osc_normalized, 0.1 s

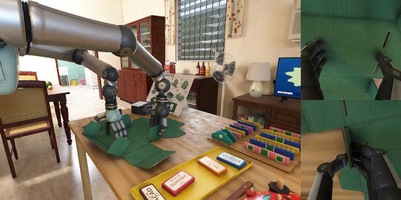R 634 -118 42, -13 -1 -99, -3 100 -1, 0, tips 0 -7 144, 23 7 146, 0 9 146, -23 2 146. L 461 32 19, 1 0 -100, -13 99 0, 112, tips 0 65 145, 23 -64 146, 0 -64 146, -23 -64 146. Base. Camera 151 -751 411, 55 80 -25, 82 -58 -4

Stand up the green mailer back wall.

[-0.006, -0.003, 0.002, 0.000, 0.000, 0.054, 1.00, 0.000, 0.000, 0.000, 0.000, 0.000, 0.000, 0.000, 0.000, 0.000, 0.000, 0.000, 0.000, -0.003, 0.001, -0.021, 0.000, 0.000, 0.000, -0.79, 0.000, 0.000, 0.000, 0.000, 0.000, 0.000, 0.000, 0.000, 0.000, 0.000, 0.000, 0.000, 0.000, 0.000, 0.000]
